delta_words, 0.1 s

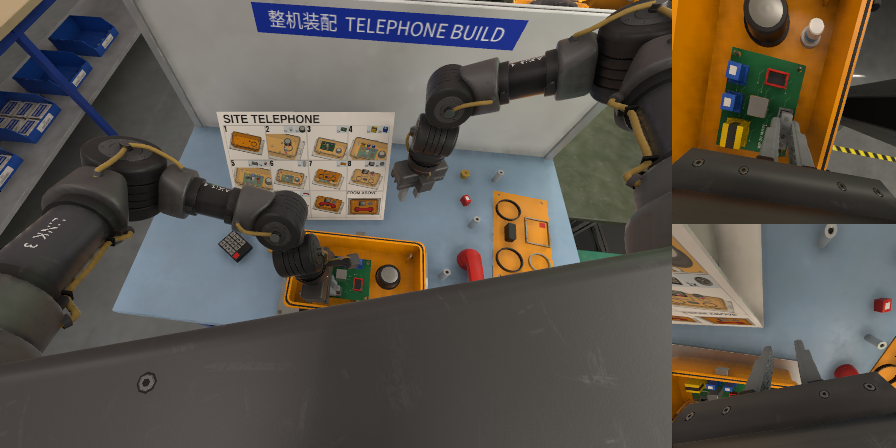R 186 627 397, 0 100 0, 96 0 26, 30. L -11 694 175, 27 96 -4, -12 0 -99, 13. Base. Camera 1559, 0 90 45, 100 0 0

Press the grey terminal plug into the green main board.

R right 0 L down 10 tipaway 0 close 13 B500500500
